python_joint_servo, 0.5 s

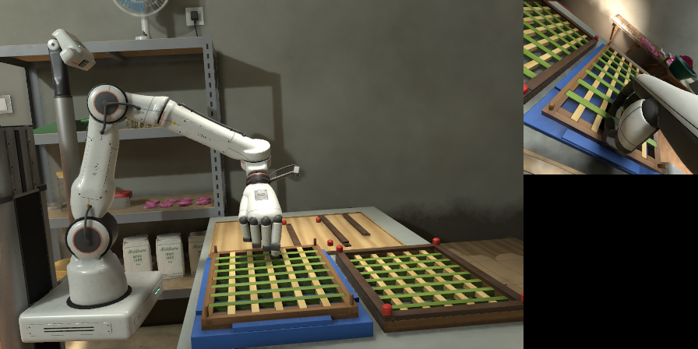R joints -12 7 112 -64 83 90, 552 -35 804, 3 0 -100, 10 -100 0, 0, tips 24 51 154, 26 81 157, 9 64 90, -15 61 79, -31 59 72. Torso joints 291. Base. Camera 593 -1077 1171, -6 99 -14, 100 5 -6
arm.servo_j([-0.206, 0.120, 1.953, -1.109, 1.442, 1.575])
arm.gripper.move(0.000)
arm.move_thumb(0.024, 0.051, 0.154)
arm.move_index(0.026, 0.081, 0.157)
arm.move_middle(0.009, 0.064, 0.090)
arm.move_ring(-0.015, 0.061, 0.079)
arm.move_little(-0.031, 0.059, 0.072)
torso.move(0.291)
base.move(0.000, 0.000, 0.000)

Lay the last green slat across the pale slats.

arm.servo_j([-0.206, 0.116, 1.952, -1.109, 1.446, 1.570])
arm.gripper.move(0.004)
arm.move_thumb(0.024, 0.047, 0.154)
arm.move_index(0.025, 0.084, 0.156)
arm.move_little(-0.030, 0.058, 0.073)
